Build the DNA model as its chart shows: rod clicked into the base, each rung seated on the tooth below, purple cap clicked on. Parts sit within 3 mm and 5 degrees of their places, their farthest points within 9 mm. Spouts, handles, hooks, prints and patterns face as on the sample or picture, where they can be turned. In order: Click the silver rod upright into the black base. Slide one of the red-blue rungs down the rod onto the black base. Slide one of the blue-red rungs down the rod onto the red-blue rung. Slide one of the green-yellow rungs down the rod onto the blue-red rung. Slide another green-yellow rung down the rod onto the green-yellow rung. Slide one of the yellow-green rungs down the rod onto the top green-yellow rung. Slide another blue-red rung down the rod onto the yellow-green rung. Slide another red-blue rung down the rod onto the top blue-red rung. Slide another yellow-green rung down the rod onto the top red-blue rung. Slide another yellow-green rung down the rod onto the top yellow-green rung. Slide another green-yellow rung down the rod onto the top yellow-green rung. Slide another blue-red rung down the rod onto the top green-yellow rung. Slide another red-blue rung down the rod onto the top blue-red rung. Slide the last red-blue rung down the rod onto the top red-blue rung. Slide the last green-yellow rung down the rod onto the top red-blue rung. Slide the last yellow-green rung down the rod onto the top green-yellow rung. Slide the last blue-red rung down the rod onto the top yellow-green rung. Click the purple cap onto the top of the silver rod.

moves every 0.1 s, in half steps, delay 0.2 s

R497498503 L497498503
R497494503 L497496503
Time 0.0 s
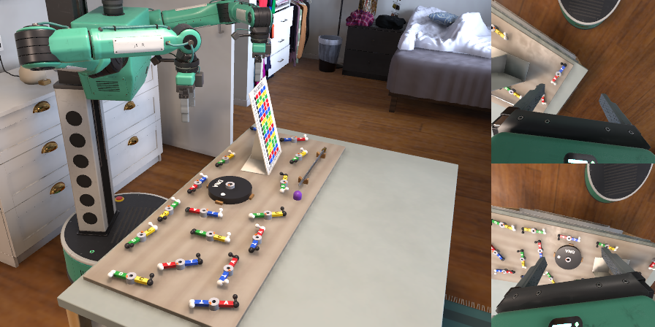C529 R461632565499600499504501600110e372577535 L516637679500600500503500600110e484593765

R497486503e504490499 L499488501e500490497
R497476500e504478499 L499476501e500478497
R496464501e504466499 L497464503e500466497
R497456503e504458499 L497456503e500460497
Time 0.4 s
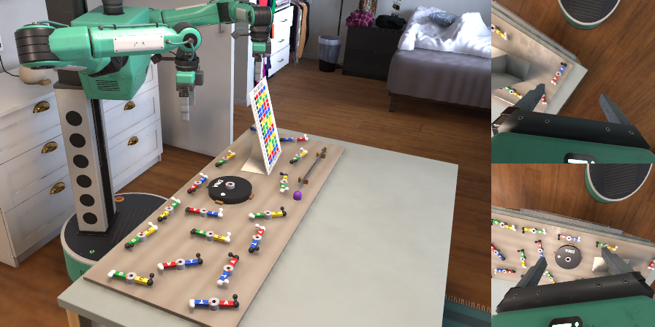C529 R461630565499600500504500600110e373576535 L516635679500600500503500600110e484592765

R497446503e504452501 L497446503e500454497
R497446503e504454501 L497444503e500454494
R497450503e504458501 L499450501e501458496
R499456501e504460499 L499456501e501462496
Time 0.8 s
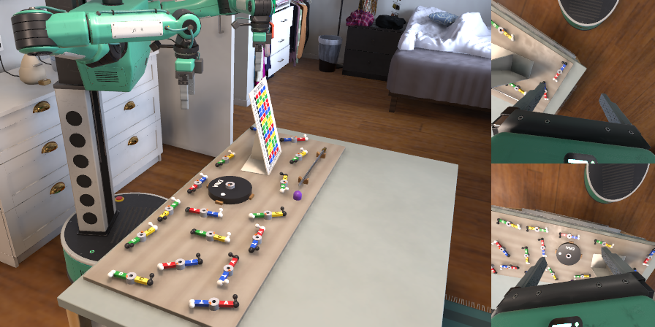C529 R460619565499600500504500600110e372565535 L515624679500600500503500600110e484581765

R499456501e504458499 L499456501e500460497
R499456501e504458499 L497456503e500458497
R496456501e504458499 L497458503e500460497
R496452501e503456500 L497454503e500458497
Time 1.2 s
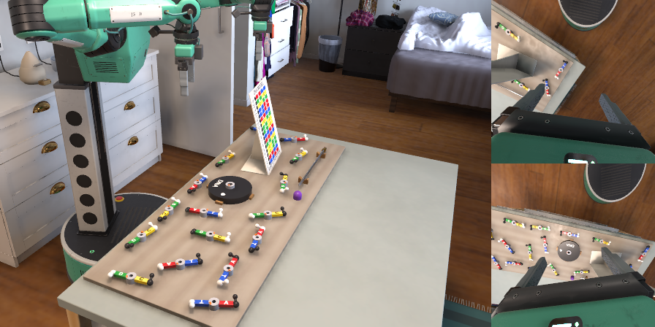C529 R461610565499600500504500600110e372556535 L516615679500600500503500600110e484572765

R497454503e503458500 L497454503e500458497
R497460503e506460500 L497458503e500462497
R497460503e504460499 L500460503e501464496
R499456501e504458499 L499458501e501462496
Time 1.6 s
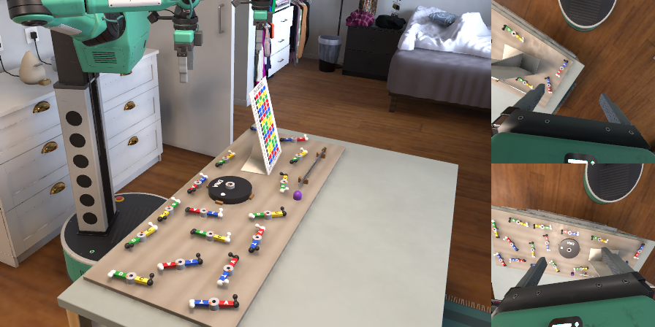C529 R461601565499600500504500600110e372547535 L515606679500600500503500600110e484563765

R497456503e504458499 L497458503e500458497
R496456501e504458499 L497456503e500458497
R496454501e504458499 L497454503e500458497
R497452503e506456500 L497452503e501458496
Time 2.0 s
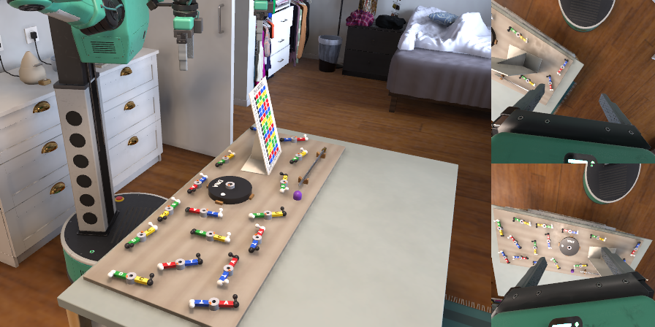C529 R461593565499600500504500600110e372541535 L516599679500600500503500600110e484556765

R497454503e506456500 L497454503e501458496
R497462503e504460499 L497462503e501460496
R497470503e506464497 L499472501e503466497
R497482503 L497484503e503484494
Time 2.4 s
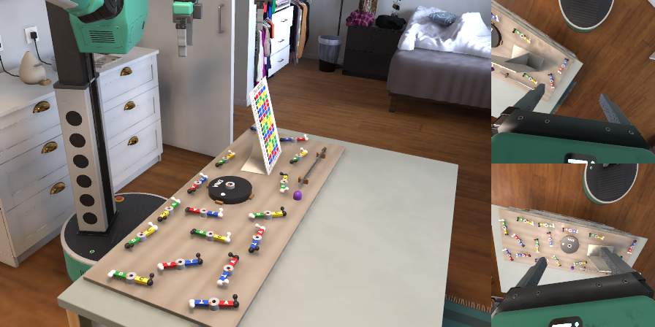C529 R461584565499600500504500600110e372531535 L516589679500600500503500600110e484547765

L497492503e500492497
Le500502497
hold
hold
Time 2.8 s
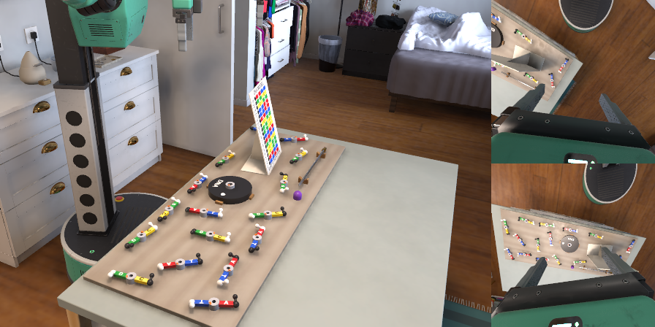C529 R461581565499600500504500600110e373527535 L516587679500600500503500600110e484542765

hold
B501499499
B503493495
B506483489
B509473482
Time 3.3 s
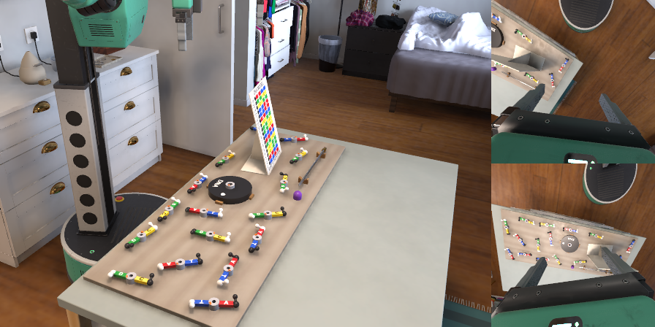C529 R460581564499600499505501600110e372527534 L516586678500600500504500600110e485542764

B512463476
B515454470
B517448465
B518443462
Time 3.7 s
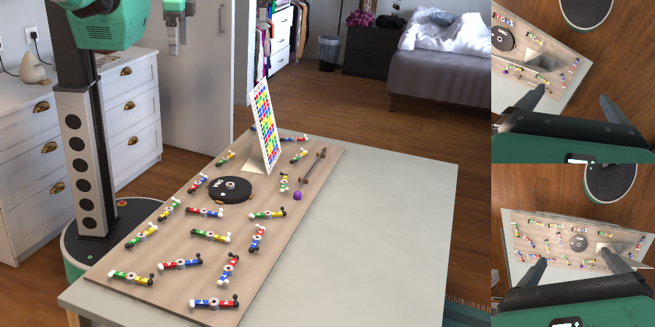C529 R456581543499600499511501599110e366527519 L519586652500600499511500599110e493542740

B520438459
B520437458
B520435456
B520436457
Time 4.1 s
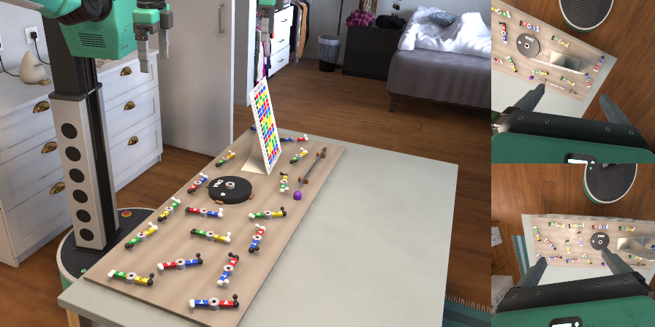C529 R446581512499600500521500598110e356527501 L520586614500600500521500598110e502542711

B519440460
B518444462
B516450467
B514458472
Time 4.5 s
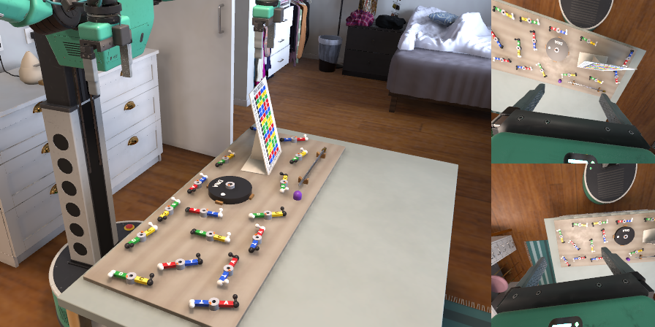C529 R427581472499600500535500594110e334526471 L515586564500600500534500594110e511542657

B512467477
B509476483
B505486491
hold
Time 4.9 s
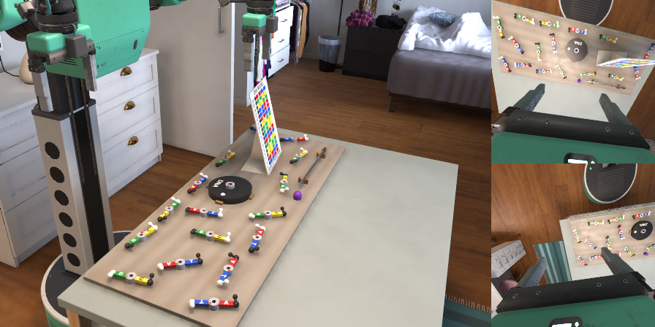C529 R416581453499600500541500591110e323526459 L510586539500600500540500591110e513542632

hold
hold
hold
hold
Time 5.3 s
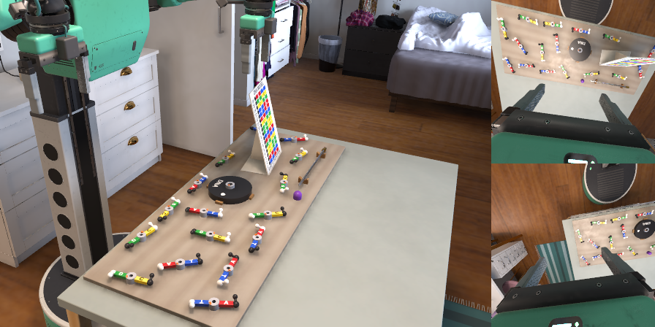C529 R416581453499600500541501591110e323526458 L509586538500600500541500591110e513542630

hold
hold
hold
hold
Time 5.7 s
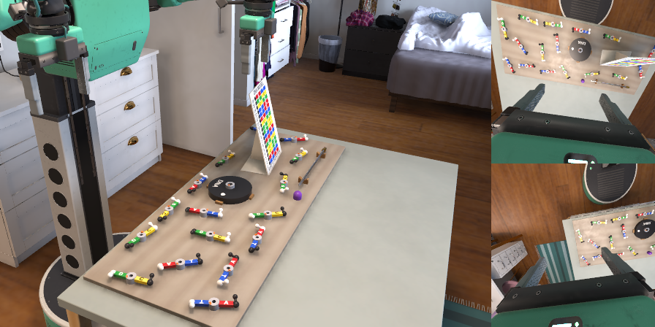C529 R415581452499600500541500591110e322527458 L509586537500600500541500591110e512542629

hold
hold
L499500502
L504500506500504500500
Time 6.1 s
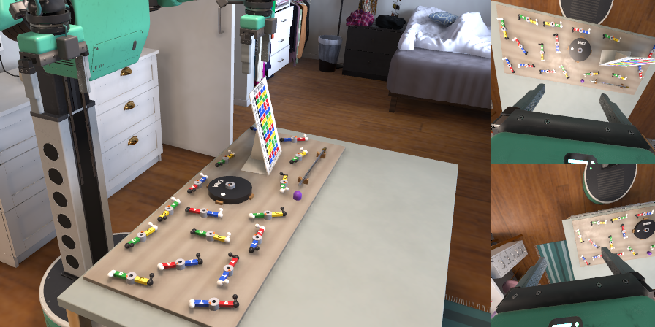C529 R416581452499600500541501591110e323526458 L509586537500600500541500591110e512542630

L512502514499510502500
L519506521497518503500e505502518
L526510526497524503500e506498527
L530512531495530502500e507500529
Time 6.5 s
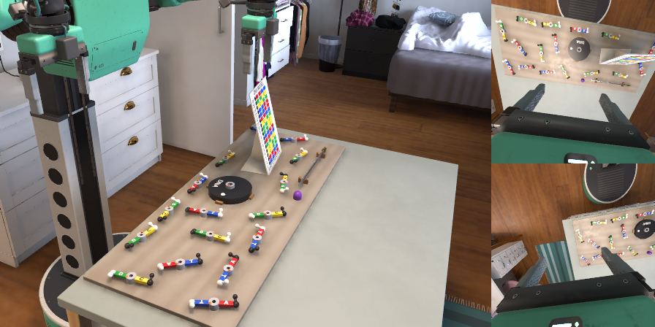C529 R415581452499600500541500591110e323526458 L512587539499600499547501588110e513543632

L534514537494534504500e508504536
L538518543494538504500e508502547
L543518547492542503500e508504547
L547520553490546502500e507506553
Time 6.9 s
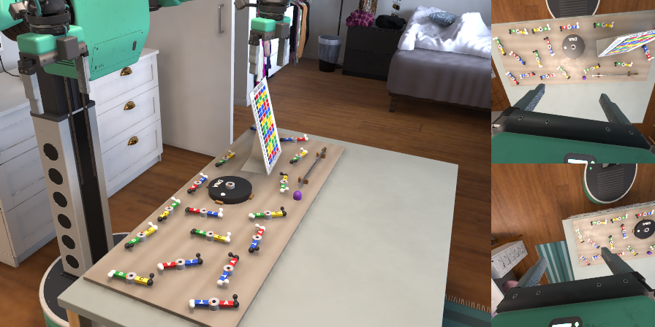C529 R415581452499600500541500591110e323527458 L518590545496600496564505576110e515543638

L547522557488548502500e506504557
L547524562487550501500e504504561
L547526564487552501500e502510566
L544526565486550498500e500506561
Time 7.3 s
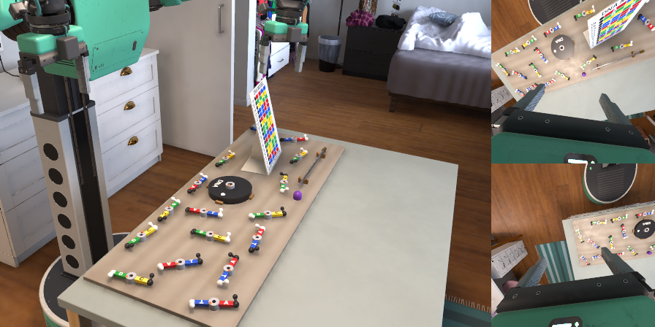C529 R416581452499600500541500591110e322527458 L529596557492599490588511546110e516544654

L543526567484550497500e497506562
L541524566485550496500e495508561
L537524566485546494500e494512559
L532522562485542494500e492506553
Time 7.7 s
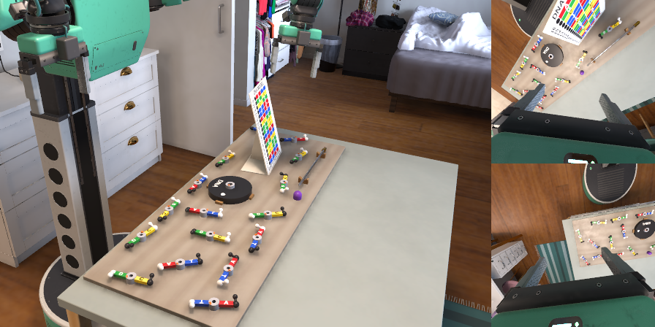C529 R416581452499600500541500591110e322527458 L539602571489598483599513509110e516545668

L527522559485540494500e490508553
L523518553486536492500e491508546
L520518550488532493500e492508540
L517514542490526493500e492502529
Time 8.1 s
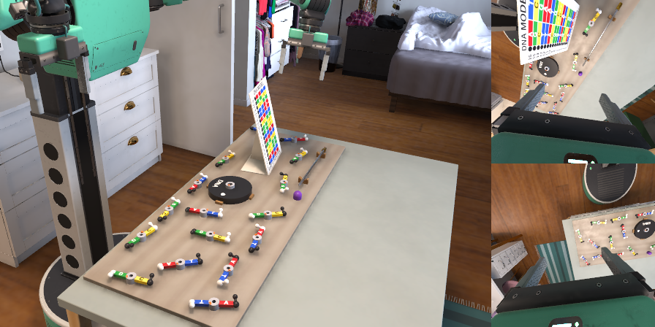C529 R416581452499600500541500591110e322527458 L545607583488596476597507479110e514547681

L514512534492522494500e492502523
L509508525495516496500
L505504518497510497500
L501502509
